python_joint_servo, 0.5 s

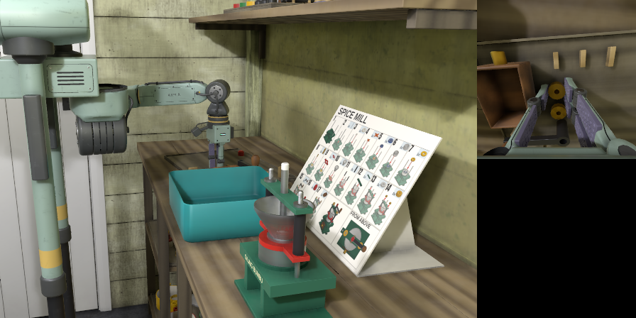R joints -94 93 83 118 -96 -95 -29, 576 248 28, 0 0 -100, -9 100 0, 27. Torso joints 597. Base. Camera 218 -1175 448, 28 93 -25, 96 -28 1
arm.servo_j([-1.647, 1.627, 1.446, 2.055, -1.679, -1.653, -0.509])
arm.gripper.move(0.027)
torso.move(0.597)
base.move(0.000, 0.000, 0.000)

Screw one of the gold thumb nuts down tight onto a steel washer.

arm.servo_j([-1.627, 1.721, 1.317, 2.072, -1.825, -1.717, -0.614])
arm.gripper.move(0.017)
torso.move(0.598)
